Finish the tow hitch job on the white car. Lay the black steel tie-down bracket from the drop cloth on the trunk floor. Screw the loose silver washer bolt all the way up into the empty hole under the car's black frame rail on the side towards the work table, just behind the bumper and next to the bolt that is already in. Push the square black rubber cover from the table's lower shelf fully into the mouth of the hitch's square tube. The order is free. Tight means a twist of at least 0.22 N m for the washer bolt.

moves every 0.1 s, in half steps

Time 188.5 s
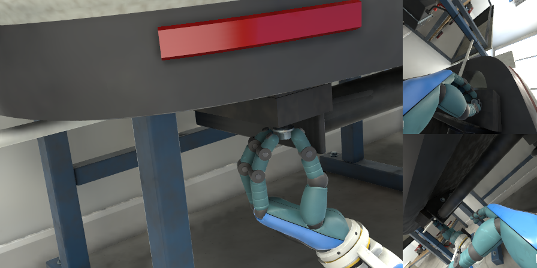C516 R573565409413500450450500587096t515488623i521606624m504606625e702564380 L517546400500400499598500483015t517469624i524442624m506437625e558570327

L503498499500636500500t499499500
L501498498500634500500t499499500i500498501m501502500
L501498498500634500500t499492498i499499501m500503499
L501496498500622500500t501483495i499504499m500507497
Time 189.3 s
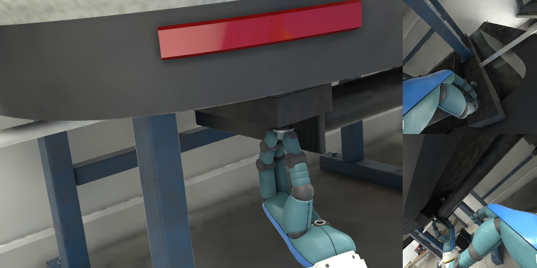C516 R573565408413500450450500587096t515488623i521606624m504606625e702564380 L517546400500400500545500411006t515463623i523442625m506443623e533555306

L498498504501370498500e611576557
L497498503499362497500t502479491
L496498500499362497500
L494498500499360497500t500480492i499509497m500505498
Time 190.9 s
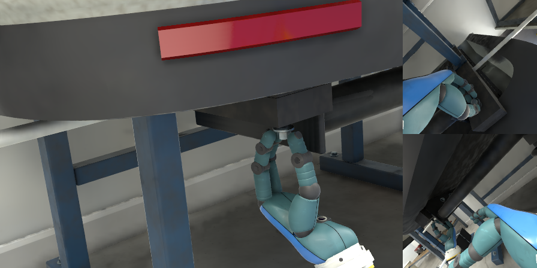C516 R572565409413500450450500587096t515488623i521606624m504606625e702564380 L517546400499400500550500413014t515470624i524441625m506441625e538560309

L499496497500580500500t501486496i499505498m500504498
L500496500500524500500t502477492i498509497m500509496
L500496500500452500500t503475490i498511496m499510495
L501496503500400500500
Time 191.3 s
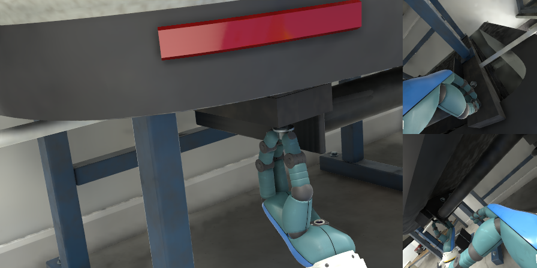C516 R572566408413500450450500587096t515488623i521606624m504606625e702564380 L517546399499400500545500411007t516465623i523443624m506443624e532555307

L499496502500370500500
L498496504500362500500
L497498501498360499500t500477491m501507497
L497498501499360497500
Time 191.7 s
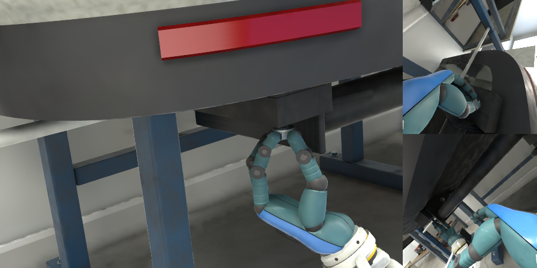C516 R573565409413500450450500587096t515488623i521606624m504606625e702564380 L517545400501400500597501475005t519464623i523443624m506445623e553568319

L496498500499360497500t497479491m500505498
L496498500502374496500t495481492m500504498
L496498500500420496500t494482493i499508497m500502499
L497498501500464496500t494483494
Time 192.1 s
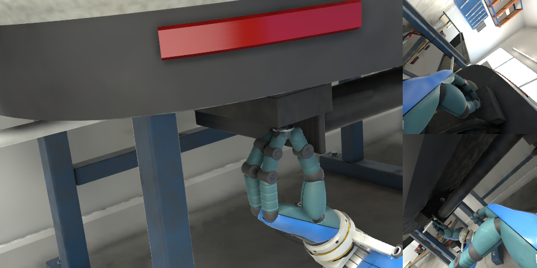C516 R573565409413500450450500587096t515488623i521606624m504606625e702564380 L517545400500400500592500540005t519464623i524443624m506446623e562570341

Lt494484494i499507497m500501499
L496498498501496498500t494485495i498506498
Lt494486495m500501500
Lt495485495
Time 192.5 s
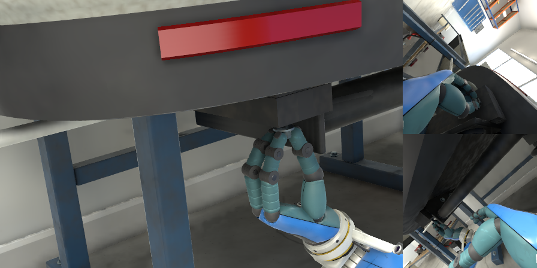C516 R573565409413500450450500587096t515488623i521606624m504606625e702564380 L517545400500400500591500542006t517464624i523443624m506445623e563570342

hold
Lt496486495
Lt496487495
Lt495488495i499505498m501500499
Lt495489496m501500500
L496500500499496497500t498494498i500502499
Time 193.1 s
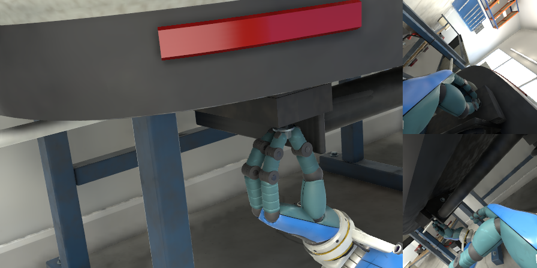C516 R573565409413500450450500587096t515488623i521606624m504606625e702564380 L517545400500400499591500542006t515465624i524443624m506444623e563570342

L496500500499494497500t502500500i499500500m499501500
L496500498501518498500t502502500i500498500m499498500e493502480
L498500499500566500500t501503500i500496500m499496500
L499500497500608500500i500497500
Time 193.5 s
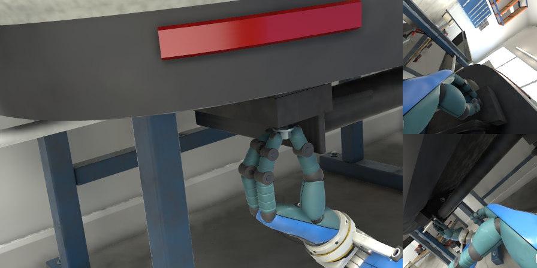C516 R573566409413500450450500587096t515488623i521606624m504606625e702564380 L517546400500400499596500528012t516469624i524440624m505443624e561570337

L501500498500630500500i500499500m500498500
L503498497501636498500
L503498497500634500500
L503498497500634500500t499500500i500502501m501501502
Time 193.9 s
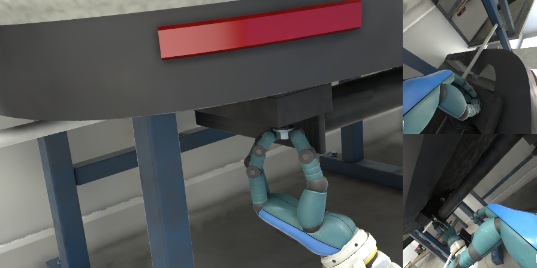C516 R572565409413500450450500587096t515488623i521606624m504606625e702564380 L517546400499400499584500445015t516469624i524439624m505441624e549566314

L501498498500632500500
L499498497500610500500t499499500i500498500m501498501
L498498499500568500500t500491498i500502499m500502499
L500496500500500500500t502483495i499506498m499506497e492496503
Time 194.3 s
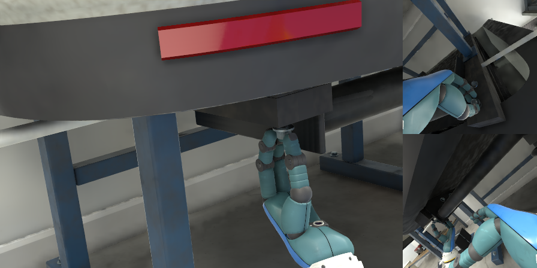C516 R572565409413500450450500587096t515488623i521606624m504606625e702564380 L517546400499400500529500404012t515467624i524440625m506441625e531554306

L502496501500434500500t503476491i498511496m499511495e552540515
L501496503500388500500t502479492i499508497m500509495
L501498503498366499500t501478491i499507497m500509495
L499498502498362499500
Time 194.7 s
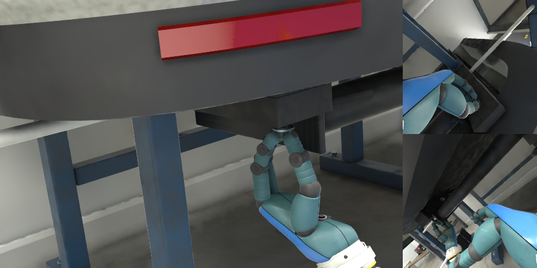C516 R572565408413500450450500587096t515488623i521606624m504606625e702564380 L517546400500400499575501434006t518464623i523444624m506443624e544564312

L497498501498362499500t499478491m499508496
L497498503499362497500
L497498503499362497500
L497498503500388496500t499489496i499503499m500504498
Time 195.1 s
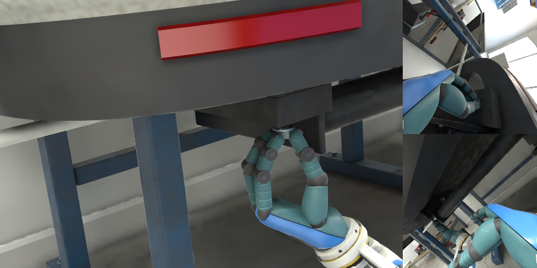C516 R573565409413500450450500587096t515488623i521606624m504606625e702564380 L517546400501400500599501516005t518464623i523444623m506444624e561570333

L497498503500432496500t500499500i500500501m500499500
L497498501500496496500t499502500i500498500m500497500
L497498501501562498500t498502499i500498499m500496500
L498498499500608500500t498501499e466502389
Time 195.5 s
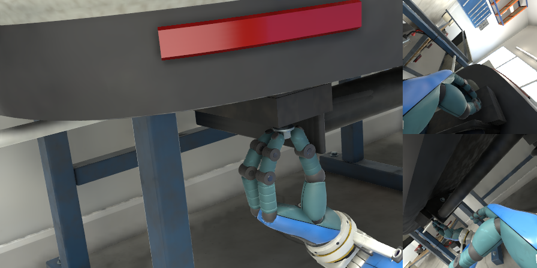C516 R573565409413500450450500587096t515488623i521606624m504606625e702564380 L517546400500400500596500528011t519468624i523442624m506441623e562570337

L501498498500628500500i500499500
L501498498500634500500
L501500498501634498500t500498500i500501500
L501500498500634500500t498502501i501500502m500502502
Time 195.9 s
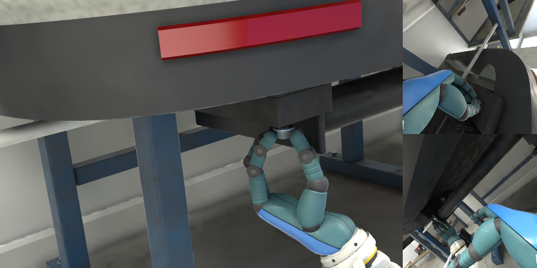C516 R573565409413500450450500587096t515488623i521606624m504606625e702564380 L517546400500400499584500446014t517469623i523441624m506440624e548566315

L501498498500632500500
L499496497499610502500t498500500i500496501m500498501
L499496497500566500500t500491499i499502499m500502499
L501496498500502500500t501482495i498507497m500506497
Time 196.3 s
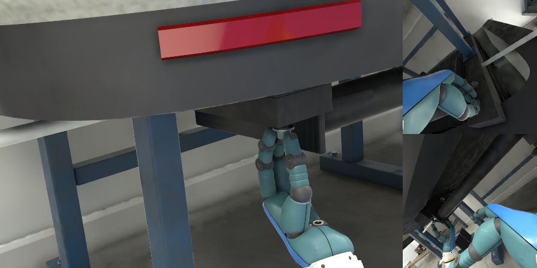C516 R572565409413500450450500587096t515488623i521606624m504606625e702564380 L517546400499400500529500404013t515468624i524440625m506440625e531554306

L502496501500434500500t502475491i498511496m500511495
L501498503500388500500t502479492i499508497
L499498502498368499500t501478491i499507497e614574565
L499498502498364499500
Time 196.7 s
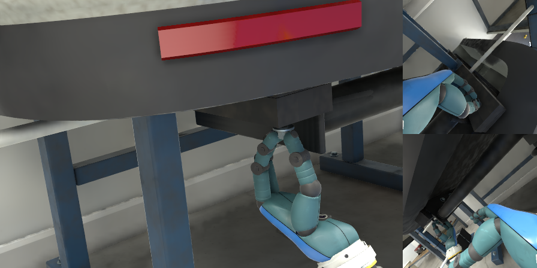C516 R573565408413500450450500587096t515488623i521606624m504606625e702564380 L517546400500400499575500434006t518464623i523444624m507443624e545564312

L497498501498362499500
L497498503499362497500t498479491
L497498501499362497500
L497498501499386497500t498489496i499503499m500504498
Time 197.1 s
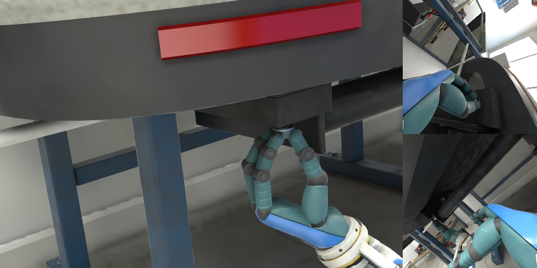C516 R573565409413500450450500587096t515488623i521606624m504606625e702564380 L517545400501400500599500515005t519464623i523444623m507444624e561570333

L497500501499430497500t499500500i500501500m500499500
L497500501501496498500t499502500i500498500m500497500
L497498501501562498500t498502500i500498500m500496500
L498498499501610498500i500498500
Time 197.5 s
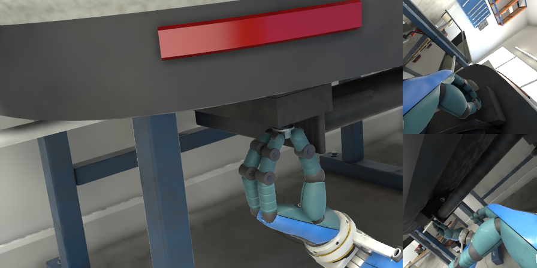C516 R573566409413500450450500587096t515488623i521606624m504606625e702564380 L517545400500400500596500528011t520467624i523442624m507441624e562570338

L501498498500630500500m500499500e442490368
L503498499500634500500
L501498498500636500500i500501499
L502498496500634500500t498498500i500497501m500498501
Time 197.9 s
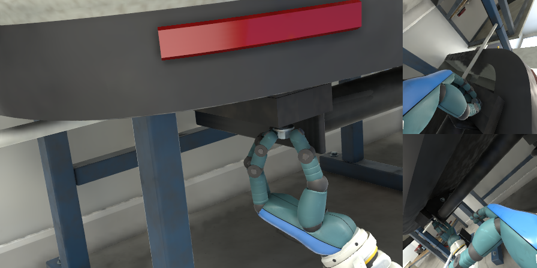C516 R573565409413500450450500587096t515488623i521606624m504606625e702564380 L517546400499400499584500446013t518469624i523441624m507440624e549566315

L499498497502634501500t498490498i500500501m499502500
L499498497502610501500t500482494i499505499m499506498
L498498499500566500500t502477491i499510497m499510496
L499498502499500502500
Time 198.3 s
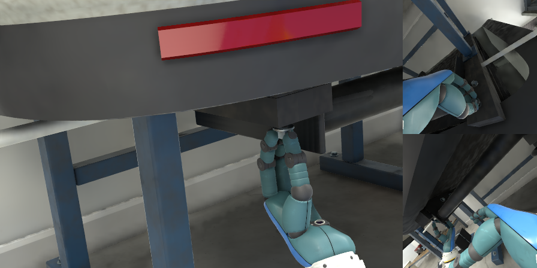C516 R573565408413500450450500587096t515488623i521606624m504606625e702564380 L517546400499400500529500404007t514464623i523442624m506443623e531554306

L499498502499434502500t504478491i498509497m500507497
L498498504500388500500i498509497
L497498503498366499500t503478491
L495498502498362499500t501478491e611564592
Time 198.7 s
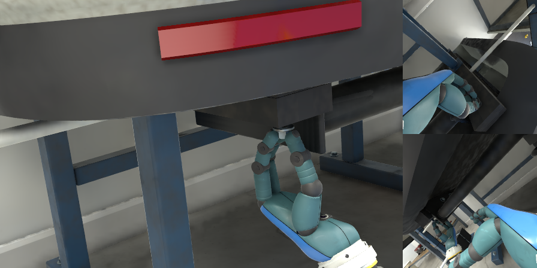C516 R573565408413500450450500587096t515488623i521606624m504606625e702564380 L517546400500400499575500434005t517464623i523442624m506445623e546564312

L496498500498362499500m500505498
L496498500499362497500t500478491m500504498
L496498500499360497500t500479492i499508497m500503499
L496498500502386496500t499480492i499507497
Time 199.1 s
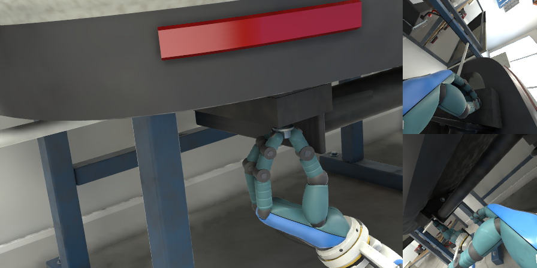C516 R573565409413500450450500587096t515488623i521606624m504606625e702564380 L517545400500400500599501514005t517464623i523443624m506446623e561570333

L497498501502432496500t499481493m500502499
Lt499483494i498506498
Lt498484494m500501499
hold
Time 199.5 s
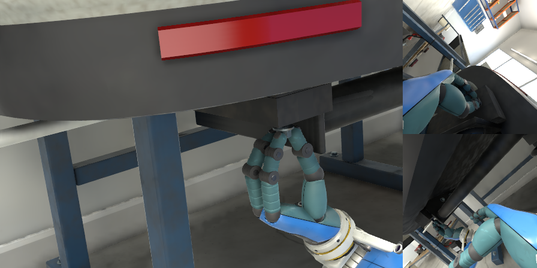C516 R573565409413499450450500587096t515488623i521606624m504606625e702564380 L517545400500400499591499542006t517464623i523442625m506445623e563570342

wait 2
Lt498483493i499508497m500503499
hold
Lt498482493
Lt498489496i499505498m500502499
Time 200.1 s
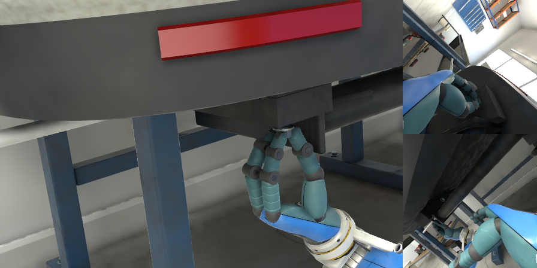C516 R573565409413499450450500587096t515488623i521606624m504606625e702564380 L517545400500400499591499542005t517464623i524442624m506445623e563570342

L494498498498494499500t500498500i499501500m500500499
L494498498497510501500t500502500i500498500m500498500
L494498498499556502500t500502499i500496500m500496500
L499498497500602500500t499501499i500497500
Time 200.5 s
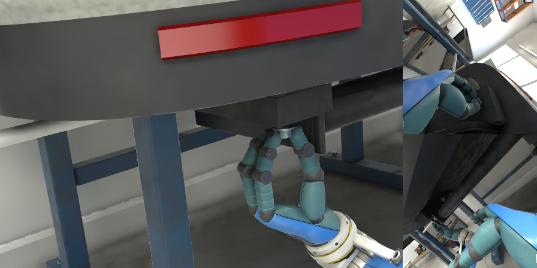C516 R573566409413499450450500587096t515488623i521606624m504606625e702564380 L516545400501400500597501522013t517468624i524439624m506442623e562570338

L502498496501628498500i500499500e448494368
L503498497501632498500
L501498498500634500500t501497500
L501498498500634500500t499501501i500502501m501500503
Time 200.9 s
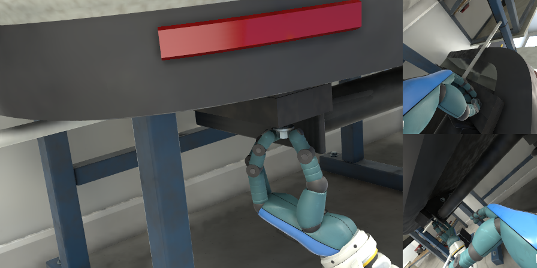C516 R572565409413500450450500587096t515488623i521606624m504606625e702564380 L517545400500400499581500441013t516468624i524439625m506441623e550567316

L501498498499636502500t499502501
L499498497500616500500t499500500i500499500m500497501
L499496497500574500500t500490498i499503499m500502499
L500496500500516500500t501480494i499508497m499507496
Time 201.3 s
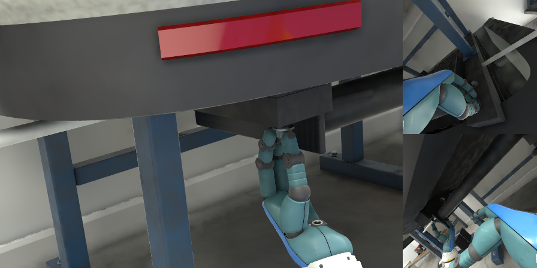C516 R572565409413500450450500587096t515488623i521606624m504606625e702564380 L517546399499400500529500404010t515466624i523441625m506441625e531554306

L502496501499446502500t503474490i498512496m499512495
L501498503499396502500
L501498503498370499500t501477491
L499498502498362499500
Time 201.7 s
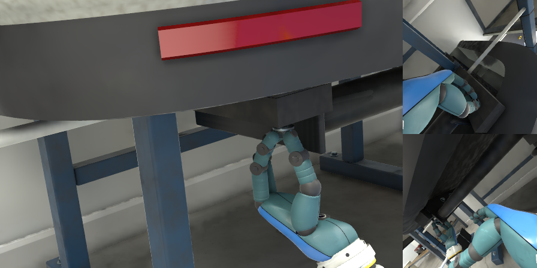C516 R572565408413500450450500587096t515488623i521606624m504606625e702564380 L517545399500400500579500439005t518464624i523444624m505444624e544563310

L498498504499362497500t499479491i499507497m500508496e602552609
L498498504501362498500t498481492i499506498m500506497
L497498503501362498500t497483494i499504499m501505498
L497498503499380497500t498490497i499502499m500503499
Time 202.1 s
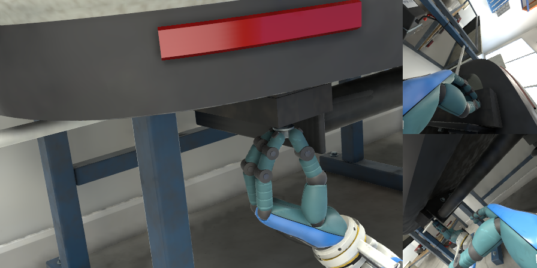C516 R573565409413500450450500587096t515488623i521606624m504606625e702564380 L517545400501400500598501521006t519465624i523444624m506444624e560570332

L497498503500422496500t499498500i500501500m500501500
L497498503500480496500t500501500i500499500m499498500
L497498501501550498500t499502500i500497500m499496500
L498496499500600500500
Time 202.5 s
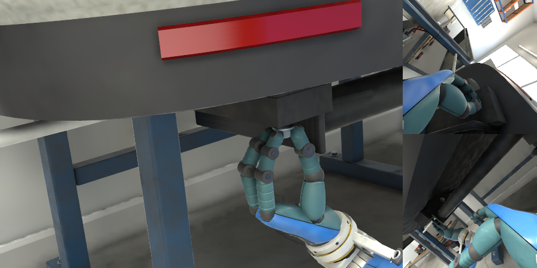C516 R573565409413500450450500587096t515488623i521606624m504606625e702564380 L517545400500400500597500522012t520468625i523442624m505442624e562570338

L501498498500628500500t498500499
L503498499498632499500
L503500499498634499500
L501500498498634499500t497499500i500497501m502498501e383436406
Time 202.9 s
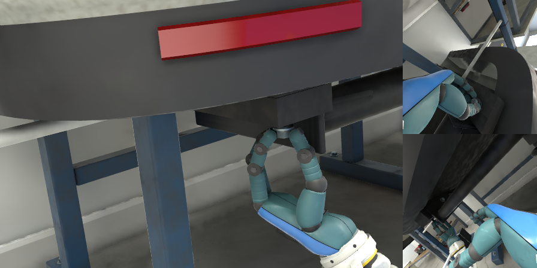C516 R573565409413500450450500587096t515488623i521606624m504606625e702564380 L517545400500400500581500441014t518469624i523441624m505440624e550567315

L499498497500634500500t498491498i500501500m501501500
L499498497500618500500t499482495i499506498m501506498
L499496497500576500500t502475490i499510496m500510495
L498498499500516500500t503478491i499508497m500508496
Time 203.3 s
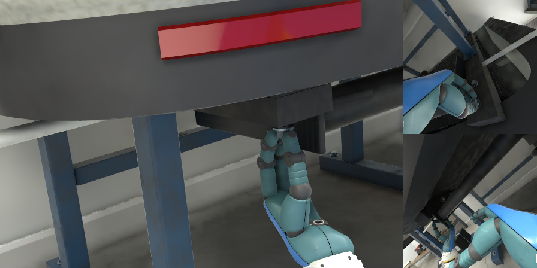C516 R572565408413500450450500587096t515488623i521606624m504606625e702564380 L517545399500400500528500404006t514464623i523443624m506442623e531554306

L499498502500446500500t504478491i499508497m499509496
L498498504500394500500
L497498503500370500500
L495498502500362500500m500506497
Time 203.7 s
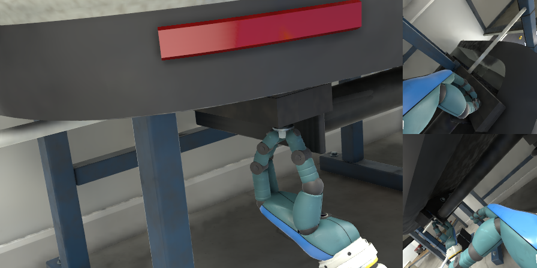C516 R573565408413500450450500587096t515488623i521606624m504606625e702564380 L517545400500400500579501439005t516464623i524443623m505445623e544563310

L495498502498360499500
L496498500499362497500
L496498500499362497500
L496498500501378498500t500486495i499505499m500503499
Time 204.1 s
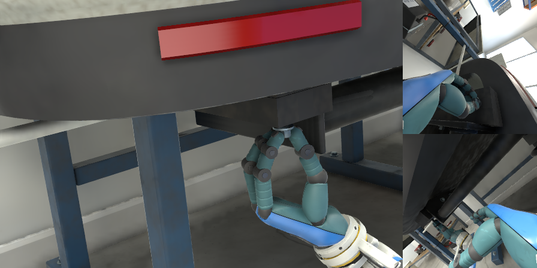C516 R573565409413500450450500587096t515488623i521606624m504606625e702564380 L517545400501400501598501520005t517464623i524443624m506445622e561571332

L496500500501418498500t500498499i500501500m500501500
L496498498501480498500t500502500i500498500m500498500e498496521
L496498498501550498500t499502500i500497500m500497500
L499498497501600498500
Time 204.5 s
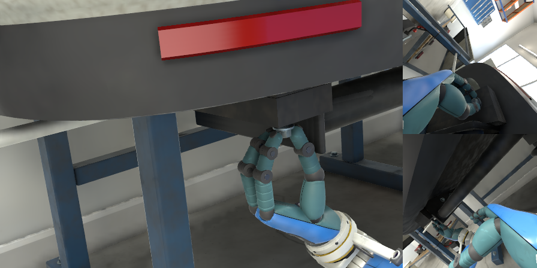C516 R573565409413499450450500587096t515488623i521606624m504606625e702564380 L517545400501400500597501522011t517468624i524441624m506443623e562570338

L501498498501626498500i500499500
L501498498499634497500i500502499m500499500
L501498498498636499500e399454383
L502500496500634500500t500500501i500500502m501499503
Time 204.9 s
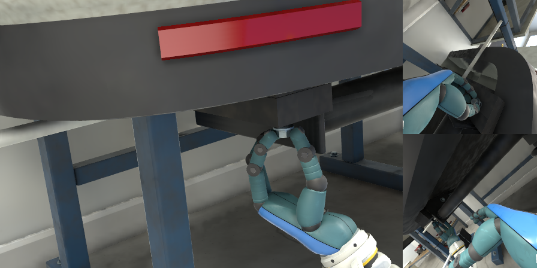C516 R573565409413499450450500587096t515488623i521606624m504606625e702564380 L517545400500400500580500441012t515469624i524442623m506442623e551567315

L499498497500634500500
L499498497500616500500i500498501m501498501
L499496497500574500500t500492498i499502499m500502499
L501496498500516500500t501483495i499506498m499506497
